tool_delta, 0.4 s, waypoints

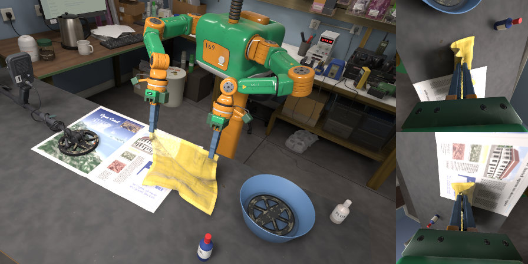R -98 553 706, -5 94 -35, 41 34 85, 2. L 108 566 612, -11 94 -32, -41 -33 -85, 3. Camera 721, 7 61 79, 99 -11 0

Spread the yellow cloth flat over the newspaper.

R549440451519501499498 L453566448484500499497
